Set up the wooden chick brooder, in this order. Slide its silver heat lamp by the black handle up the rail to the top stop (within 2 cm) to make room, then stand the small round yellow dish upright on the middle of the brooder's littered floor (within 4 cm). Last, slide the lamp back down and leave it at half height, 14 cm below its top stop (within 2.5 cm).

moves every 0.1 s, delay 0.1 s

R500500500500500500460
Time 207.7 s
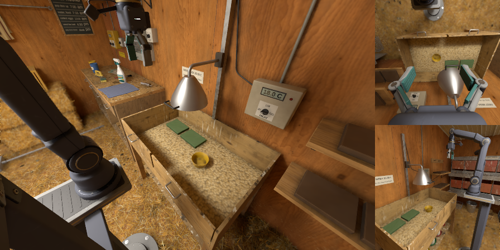C536 R464525368500600500434500575096e422494311

R500502501500499499460
R500504503500498498460
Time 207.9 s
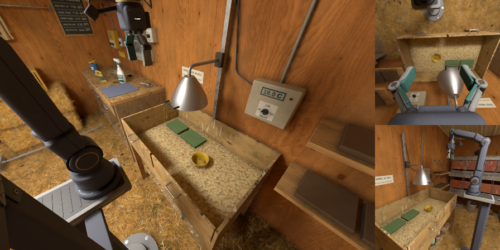C536 R464525368500600500434500575096e422494311

R501507505499495496500
R501510507499493494500
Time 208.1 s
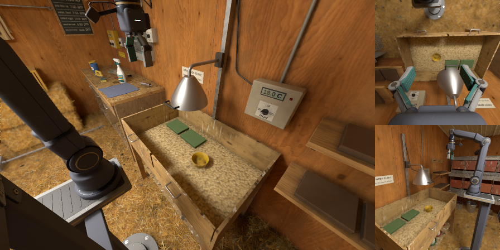C536 R464526368502600500432502574095e422494311

R501514509499491492460
R501517511498489490460
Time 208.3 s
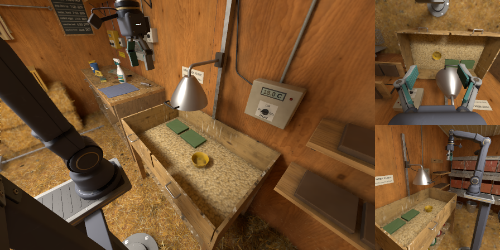C536 R465529370507600499428506569083e422494311

R502519513498488489460
R502520514498486489467
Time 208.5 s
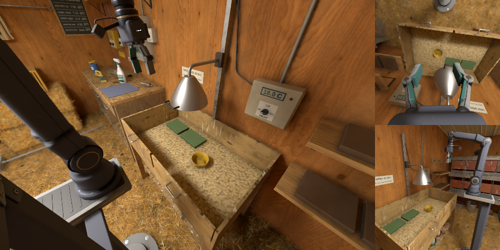C536 R465533373515599498423513563065e421494310

R502520513498486489500
R502519513498486489500
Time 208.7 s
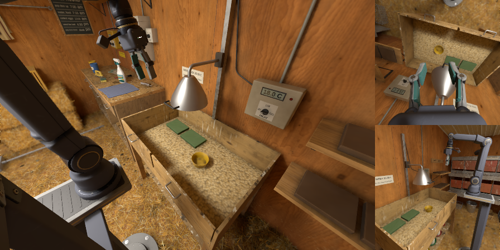C536 R466538376524597499418521554046e421494310

R501519513498486489500
R502519513498486488500
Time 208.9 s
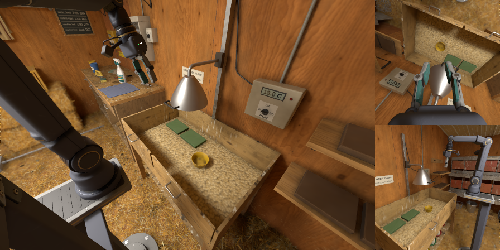C536 R466542379532595500415529544036e421494309

R502518513499486489500
R501518513499486489500
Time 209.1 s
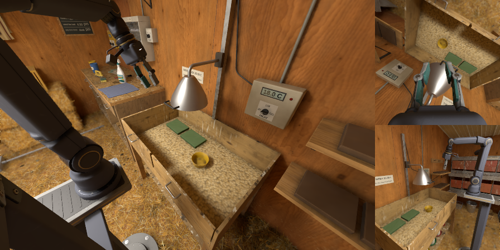C536 R466546382541591502414537535036e420494309

R502518513498487489500
R502518513498487489500
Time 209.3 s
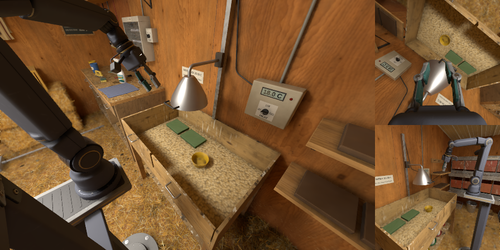C536 R467550385548588506414545525036e420494309

R502519513498486489500
R501518513498486490500
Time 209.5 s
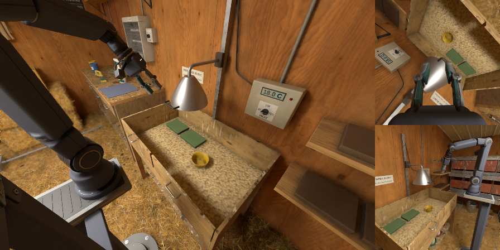C536 R467554387554583510416553516036e421494310

R501518513497485490500
R501518513497485490500
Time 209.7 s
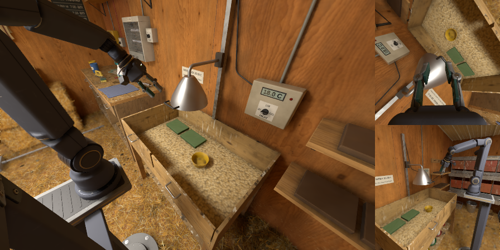C536 R468558390559579514420559506036e421494311

R501518513498486490500
R501517513498486490500
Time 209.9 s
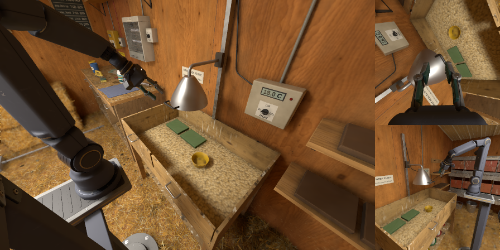C536 R468563393563575519424565495036e422494312

R501517513498485490500
R501517513497485490500
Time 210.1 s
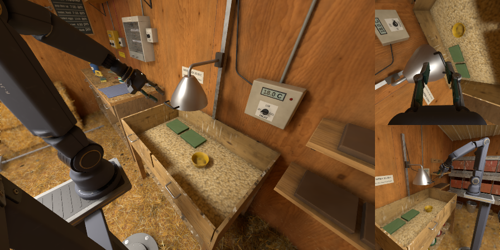C536 R468566396567570525431571486036e423494314

R501517512497486490500
R501517512497486490500
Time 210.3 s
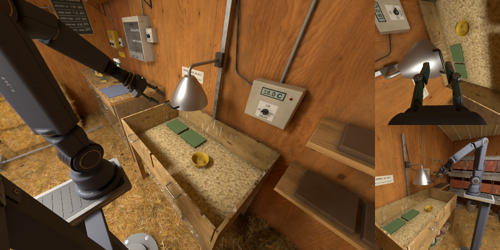C536 R468570399569565531439576477036e424494317

R501515511498487492500
R500512509498489494500
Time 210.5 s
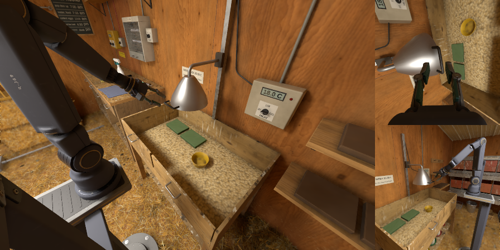C536 R468574402570561537447579469036e426494320

R500509506498492495500
R500506505499494496500
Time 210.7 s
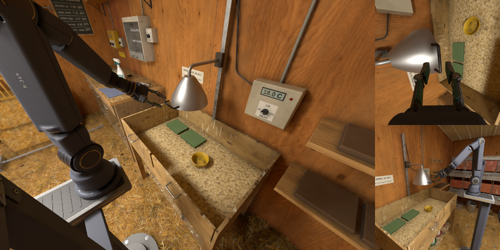C536 R469576404569559542453581464036e427494323

hold
R500501501
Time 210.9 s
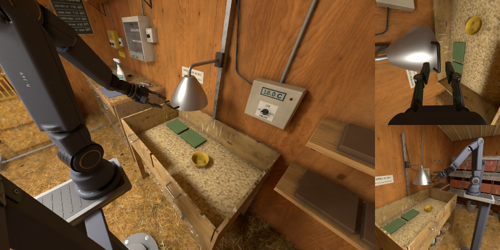C536 R469577404569557544457582462036e428494325

hold
hold
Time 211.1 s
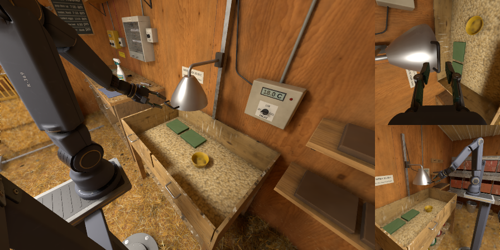C536 R469578405569557544457582462036e428494325

R501500500
R503502501
R506505503
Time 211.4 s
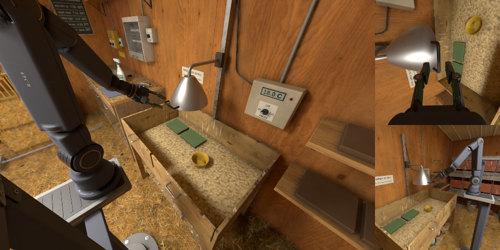C536 R469578405569557544457582462036e428494325

R510508506
R513511508
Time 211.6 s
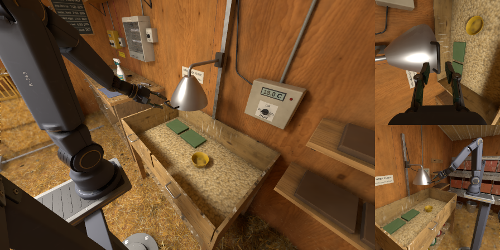C536 R470579405569557544457582462036e429494326

R514513509
R513513509
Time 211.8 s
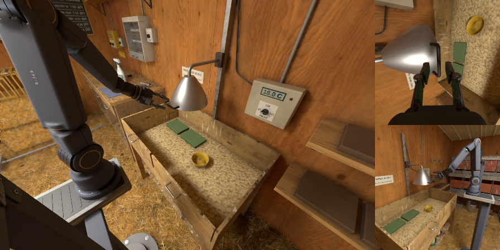C536 R473581407569557544457582462036e431495330

R511510507
R507506504
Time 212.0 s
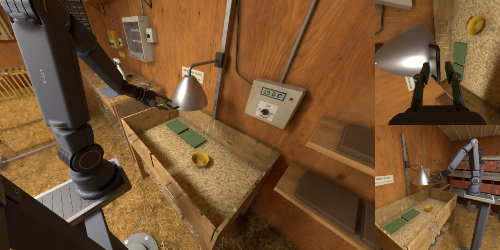C536 R476584409569557544457582462036e434496334

R503502502
hold
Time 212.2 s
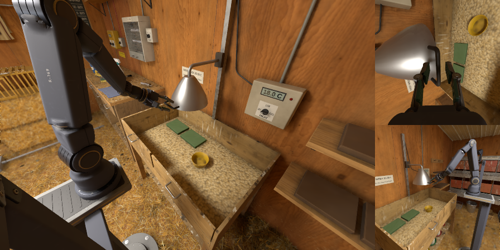C536 R477585410569557544457582462036e436496336

R500500500
R500500500500500500464
hold
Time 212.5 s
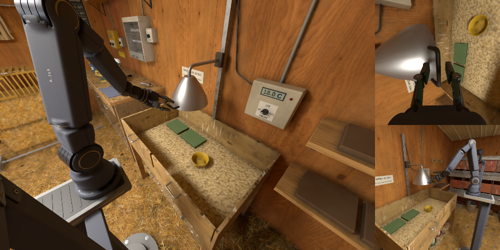C536 R478586410569557544457582462036e436497336

hold
hold
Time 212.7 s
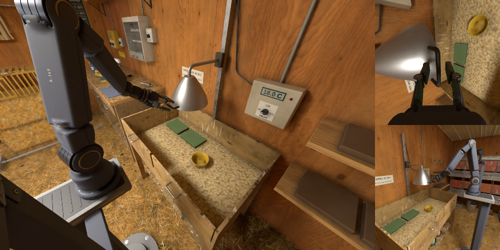C536 R478585410569557544457582462036e436497336

hold
hold
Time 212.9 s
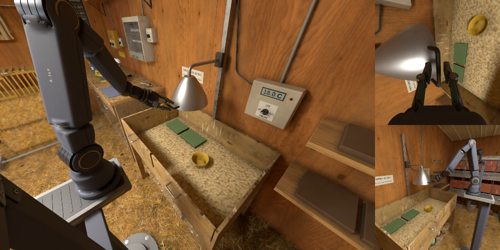C536 R478585410569557544457582462024e436497336

hold
hold
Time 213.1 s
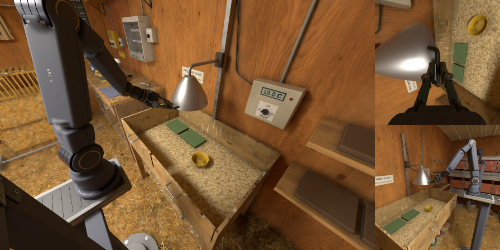C536 R477586410569557544456582462009e436497336

hold
hold
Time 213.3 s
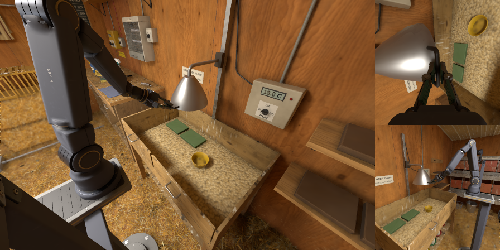C536 R477586410569557544457582462009e436497337

hold
hold
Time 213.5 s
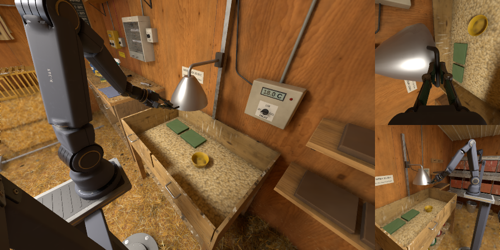C536 R477586410569557544457582462009e436497337

R500495500
R500490501
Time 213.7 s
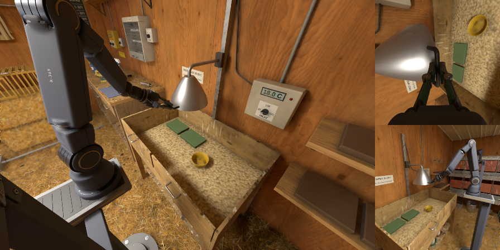C536 R477586410569557544457582462009e436497337

R500480501
R500469501
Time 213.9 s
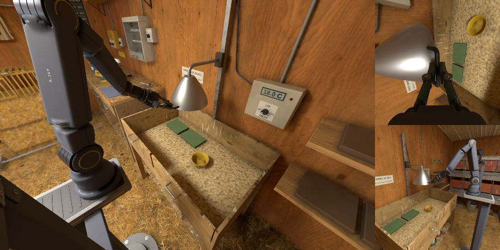C536 R477585410569558543456581461009e436496336

R500460501
R499447499
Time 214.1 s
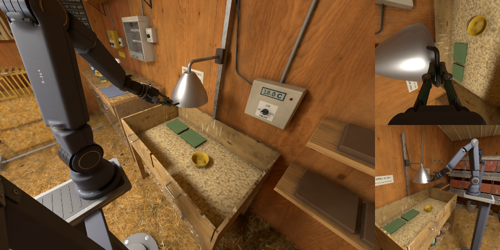C536 R477579410568559543456580461009e433495332

R499441499
R499442499
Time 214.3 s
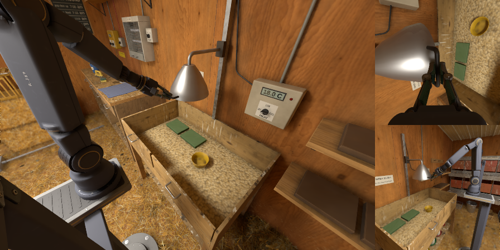C536 R477569410568559543456580461009e429494326

R499442499
R499442499
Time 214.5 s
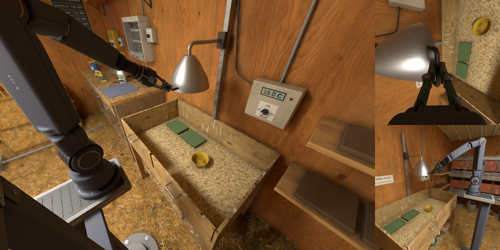C536 R477558410568559543456580461009e426494320

R499442499
R499442499
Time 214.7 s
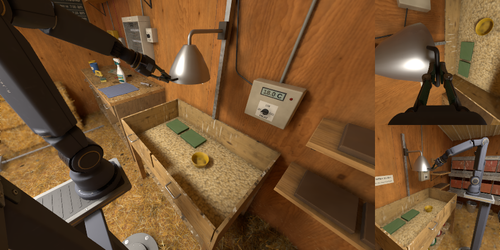C536 R477547410568559543456580461009e423494316

R499443499
R499447499
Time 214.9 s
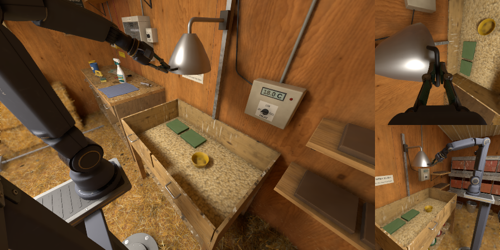C536 R477536410568559543456580460009e422494313

R499453499
R499460499
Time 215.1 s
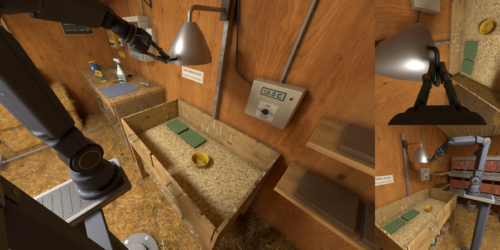C536 R477527410568559543456580461009e422494312

R499469499
R499476499
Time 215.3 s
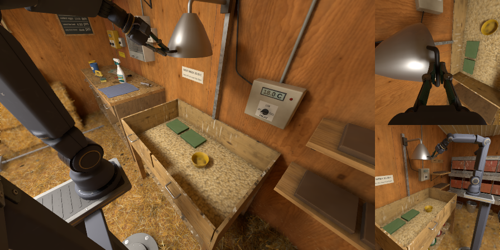C536 R477520410568559544456581461009e422494312

R499481499
R499484499
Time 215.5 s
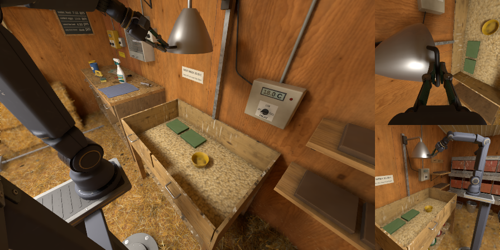C536 R477517410568559544456581461009e422494313

hold
hold
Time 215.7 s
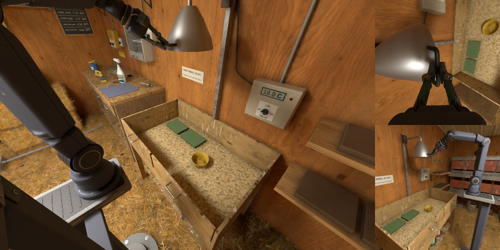C536 R477516410568558544456581461009e422494313

hold
R501499501501500498527
hold
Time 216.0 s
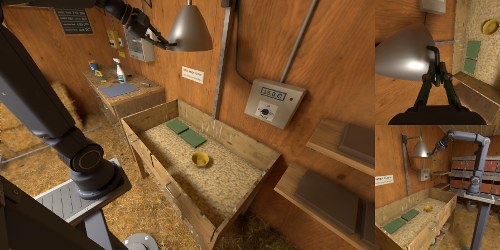C536 R477516410568558544456581461009e422494313

hold
hold
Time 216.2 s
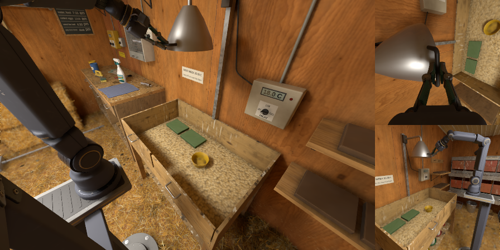C536 R477516410569557544457582461010e422494313

hold
hold
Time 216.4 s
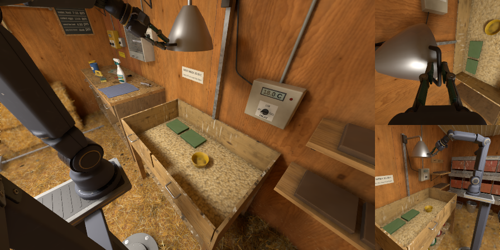C536 R478515410569557544457582462022e422494313

R500502500
hold
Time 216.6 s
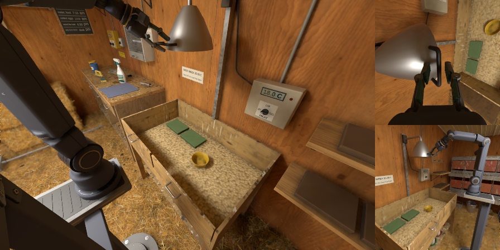C536 R478515410569557544457582462036e422494313

R498500499
R494497496
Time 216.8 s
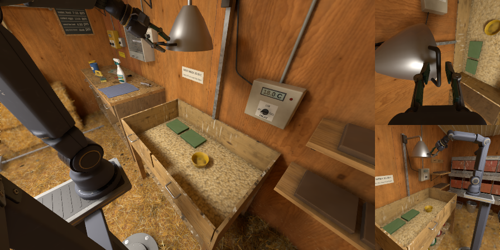C536 R478515410569557544457582462036e422494313

R488496492
R482496487
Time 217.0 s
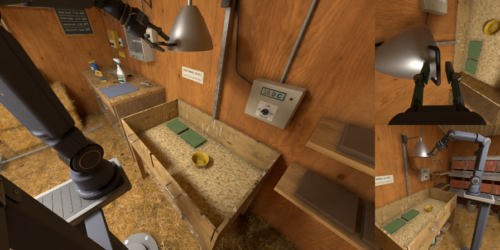C536 R476515409569557544457582462036e422494312

R481502483
R483512482
